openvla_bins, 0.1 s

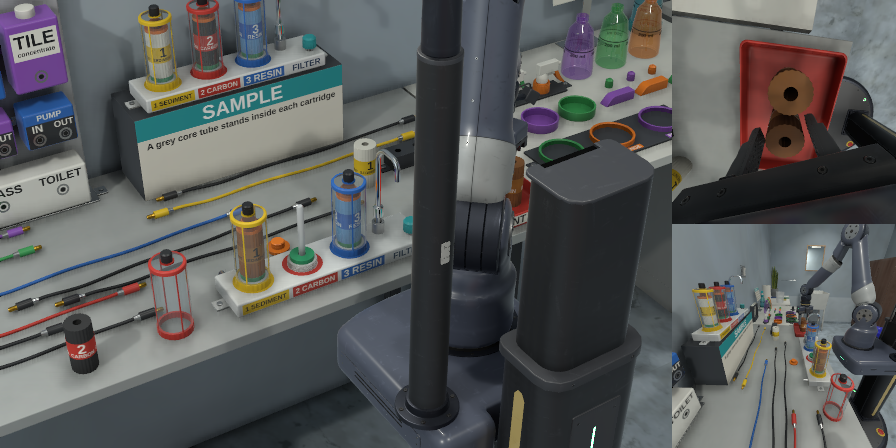R 270 -82 1972, 2 82 58, 80 33 -50, 54. Base. Camera 1949, -2 -82 -58

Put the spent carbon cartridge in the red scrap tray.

128 128 128 128 128 128 135 128 128 128
